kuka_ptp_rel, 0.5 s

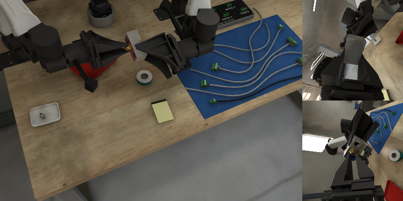R joints 21 -6 149 -48 21 -116, 346 -38 1016, 0 100 -3, 38 -3 -93, 13. L joints 22 18 130 -61 24 114, 354 -4 1007, 3 -100 2, -35 -3 -94, 40. Camera 777 -190 1540, -44 25 -86, 42 91 4

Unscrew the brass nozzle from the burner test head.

R: PTP_REL {A1 0.00, A2 0.15, A3 0.00, A4 0.00, A5 0.00, A6 0.00}
R: GRIP(42.0)
L: PTP_REL {A1 0.35, A2 0.00, A3 0.01, A4 0.00, A5 -0.30, A6 0.00}
L: GRIP(29.8)
